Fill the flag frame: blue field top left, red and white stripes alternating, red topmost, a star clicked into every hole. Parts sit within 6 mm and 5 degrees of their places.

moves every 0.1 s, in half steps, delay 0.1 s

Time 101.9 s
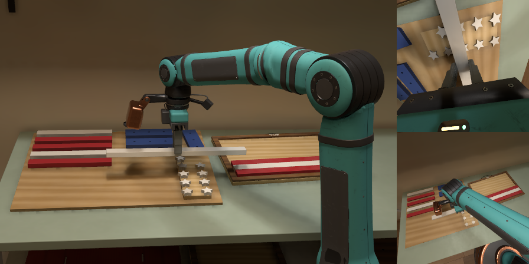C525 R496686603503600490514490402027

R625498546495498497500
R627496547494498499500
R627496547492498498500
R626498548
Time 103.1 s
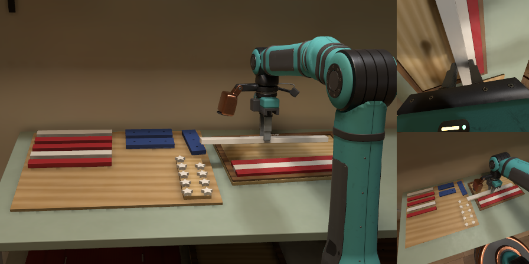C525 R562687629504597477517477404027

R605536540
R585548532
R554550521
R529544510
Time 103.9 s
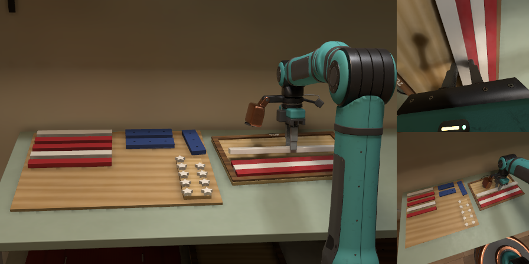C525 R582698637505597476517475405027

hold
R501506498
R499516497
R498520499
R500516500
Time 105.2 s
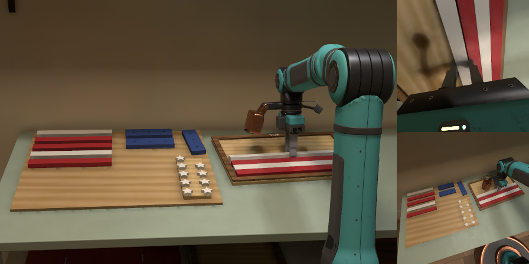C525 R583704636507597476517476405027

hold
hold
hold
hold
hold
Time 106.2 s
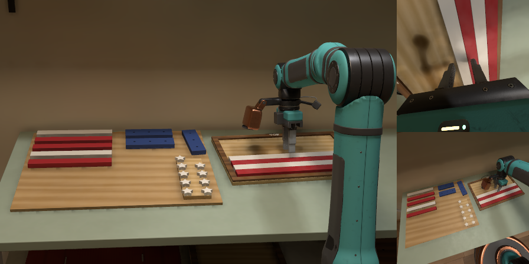C525 R580698636507597476517476405037

R389440484503502499500
R377462482506502501500
R370478481508502502500
R368490482507502504500
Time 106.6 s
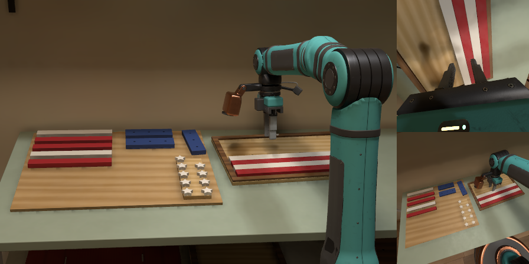C525 R562687634508597478516477404037

R368496482507502504500
R368498482505502503500
R368498482505502503500
R366498481505502503500
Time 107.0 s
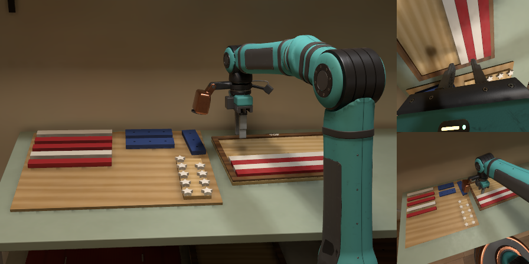C525 R538686631507598482515481403037

R368500482507502504500
R368500482
R368500482508502502500
R368498482
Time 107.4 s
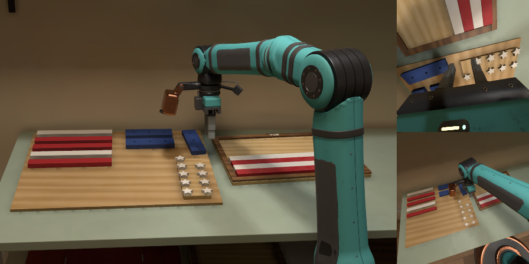C525 R515686628506599485515485402037

R369498480508500502500
R368498482505500503500
R368498482507500504500
R368498482505502503500
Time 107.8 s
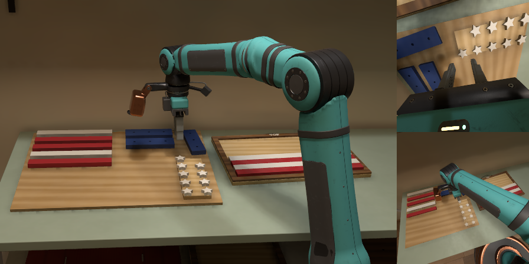C525 R491686625505599489514489402037

R368498482505502503500
R368498482505502503500
R368498482507502504500
R368498482
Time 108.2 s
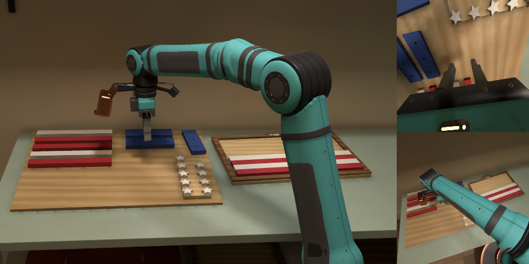C525 R468686622505600492513492401037

R368498482508500502500
R368500482508500502500
R368504482508502502500
R372512482507502504500
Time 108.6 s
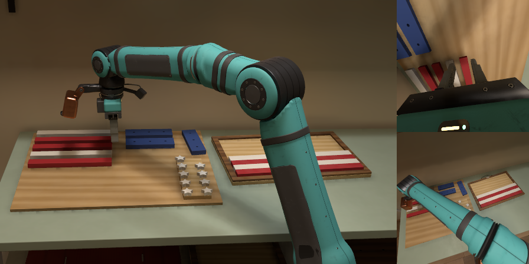C525 R444687620504600497513496401037

R377526482
R392544483504500502500
R411556486
R444556492
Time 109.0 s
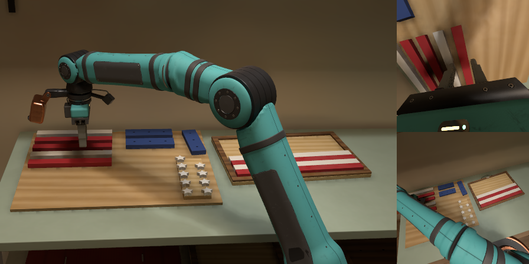C525 R422691617503600500512500401037

R471546494
R493528496
hold
hold
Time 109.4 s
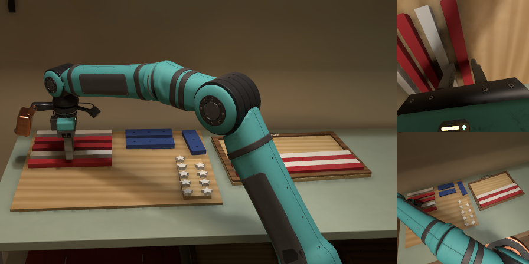C525 R414700616503600500512500401037

hold
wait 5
R503506499
R504516497
R502522496
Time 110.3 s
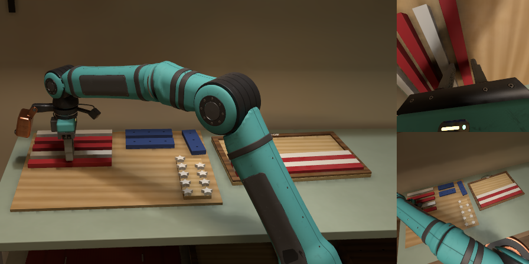C525 R414701616503600500512500401037

R501522498
R501514498
hold
hold
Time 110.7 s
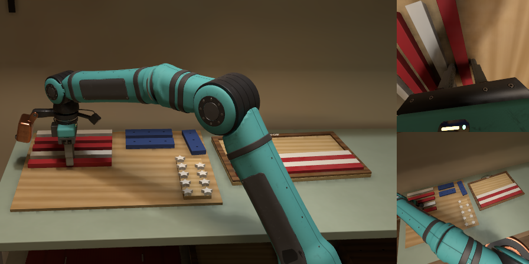C525 R414705616503600500512500401037

hold
R501498498500500500485
hold
hold
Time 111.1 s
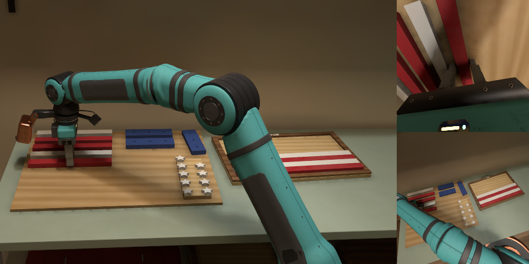C525 R415705616503600500512500401027

hold
hold
R501496498500500500492
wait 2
R505480498
R512460499
R529432504500500500504
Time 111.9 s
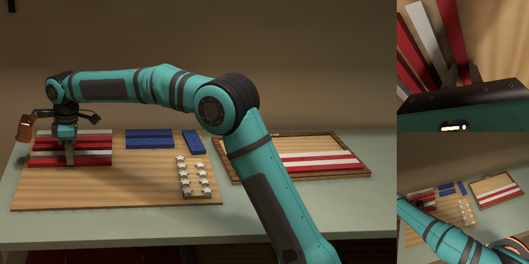C525 R415705616503600500512500401027

R552416508
R581416512
R602428516
R619450518498500499500
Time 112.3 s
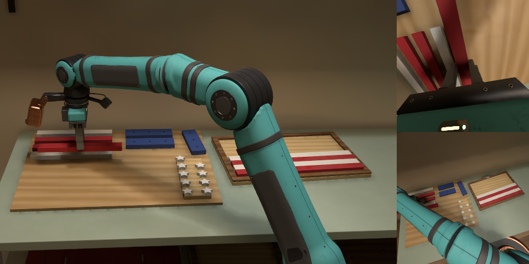C525 R425691618503600500512500401027

R627470520494500499500
R631486520492498498500
R631492520
R632494518496498498500
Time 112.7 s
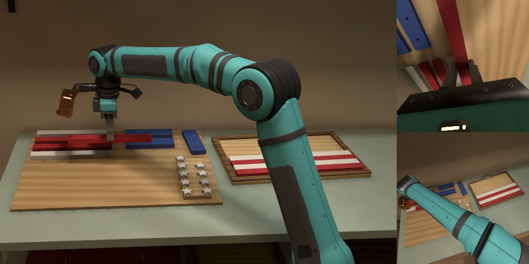C525 R447687621503600497513496401027

R634496519496500498500
R633496521495498497500
R633496521
R631496520495498497500
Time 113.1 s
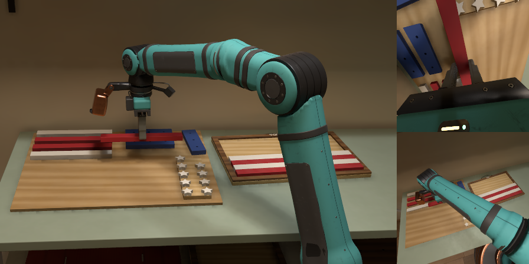C525 R470686625504600494514493401027

R631496520
R633496521494500499500
R633496521
R633496521495498497500
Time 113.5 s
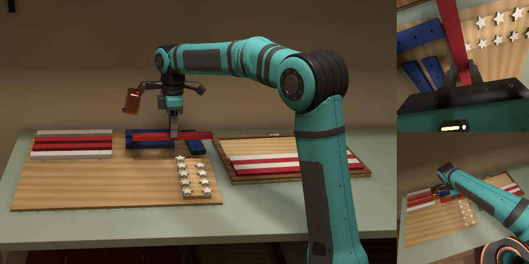C525 R493686629504599491514490401027

R631496520496498498500
R631496520495498497500
R633496521
R632496522496498498500
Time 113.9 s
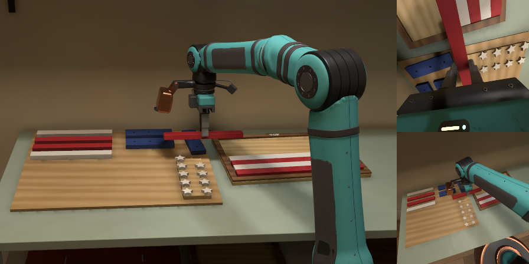C525 R516686633504599488515487402027

R632496522496498498500
R632496522495498497500
R633496521
R631496520495498497500
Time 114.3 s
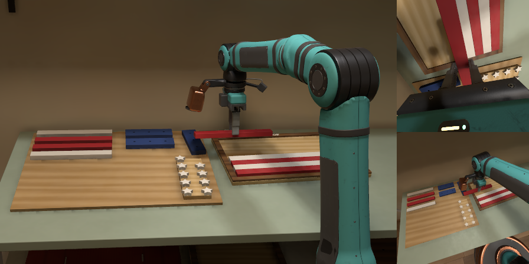C525 R539686637505599485516484402027

R631496520
R633496521495498497500
R633496521
R633498521494498499500
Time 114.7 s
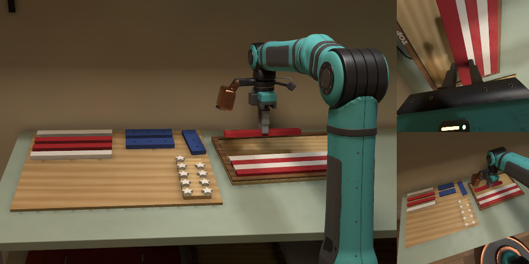C525 R563686641506598482517482403027

R630502522494498499500
R630512522494498499500
R626522522
R612536519
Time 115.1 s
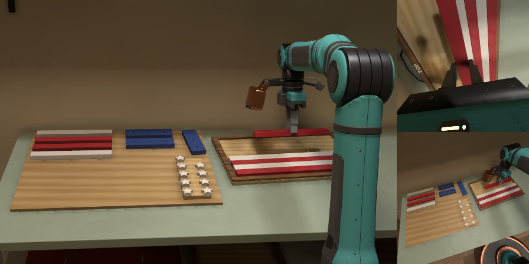C525 R586687644506598479518478404027

R591548515499500497500
R558550509
R529544506
R508528502
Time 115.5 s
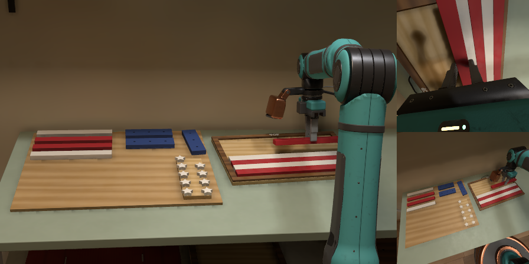C525 R600696647507597478518477404027

hold
R501500498
R501496498
hold
hold
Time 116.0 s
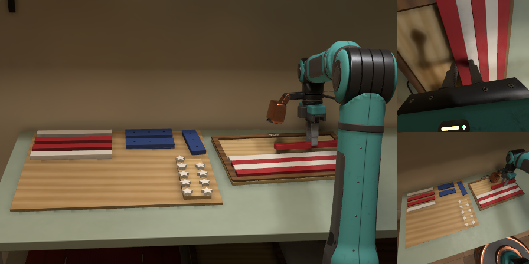C525 R601699647507597478518477404027

R500508500
R498518499
R499524497
R499518497
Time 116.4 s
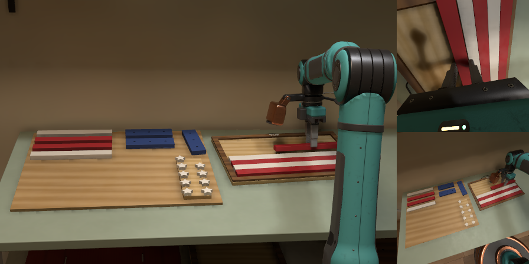C525 R601701647507597478518477404027

R505512496
R507506495
hold
R502500496500500500510
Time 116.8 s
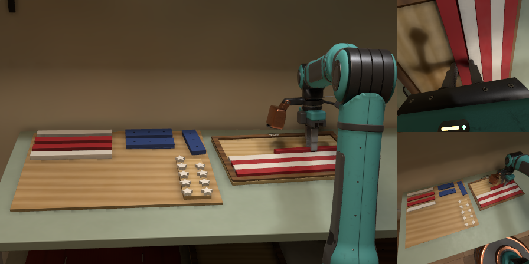C525 R601703647507597478518477404027

hold
hold
hold
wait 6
R493480496
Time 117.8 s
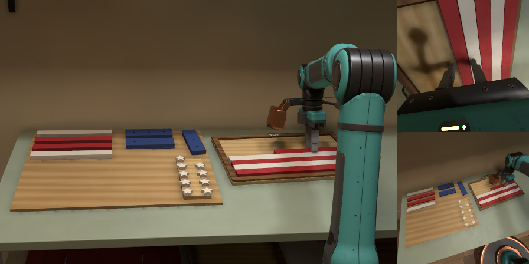C525 R601704647507597478518477404037

R482460495
R459434493
R435422491
R409424489502500501500
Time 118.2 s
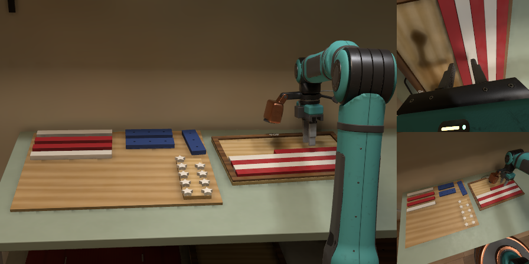C525 R597696646507597478518477404037

R392440488504502502500
R379462486504502502500
R373478485506502501500
R370490486506502501500
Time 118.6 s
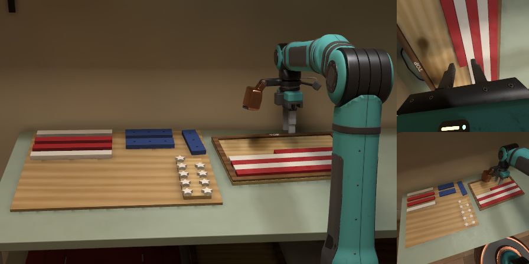C525 R578687644507598480517479404037

R369496485505502503500
R370498486505502503500
R370500486505502503500
R370498486
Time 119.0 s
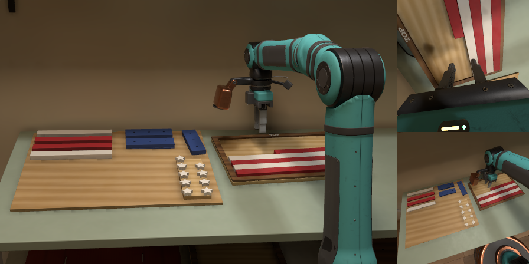C525 R555686642507598483516482403037

R369498485505500503500
R369500485505500503500
R370500486505502503500
R370498486505502503500
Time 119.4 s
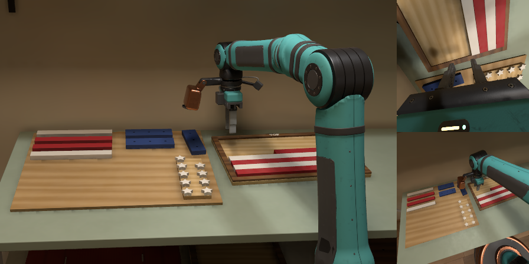C525 R531686640506599486516485402037

R370498486505502503500
R370498483
R370498486505502503500
R370498486
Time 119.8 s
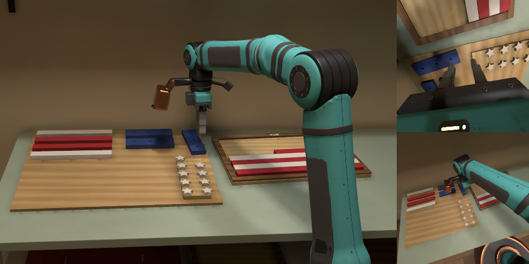C525 R508686638505599489515488402037

R370498486505502503500
R371498484505502503500
R371496484
R371498484505500503500
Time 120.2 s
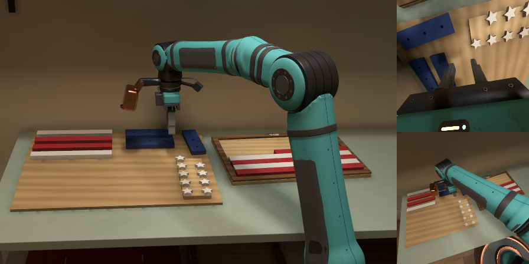C525 R485687635504600492513491401037

R370498486506500501500
R370498486
R370496486505502503500
R370498486505502503500
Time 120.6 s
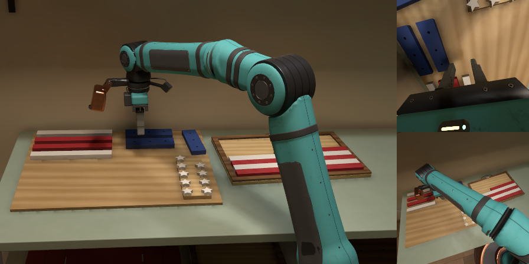C525 R462687633505600495513494401037

R371498484505502503500
R371500484506502501500
R370504486506502501500
R372514487505502503500
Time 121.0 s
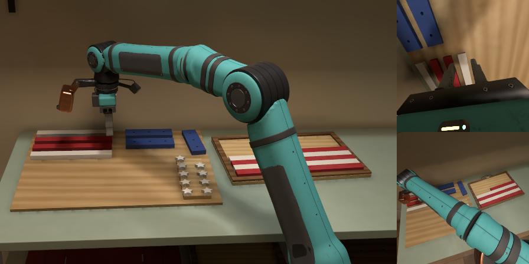C525 R439687631504600498512498401037

R377526487
R395544487
R416556489502500501500
R448556492
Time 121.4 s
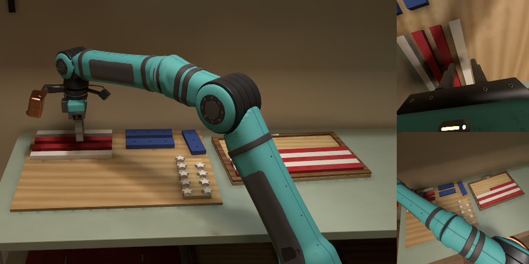C525 R418693629503600500511499401037

R473544495
R491526495
R499510497
hold
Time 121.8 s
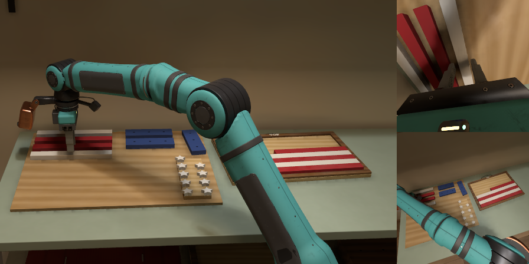C525 R413701628503600500511500401037

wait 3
R501506498
R501516498
R501524498
R503522499
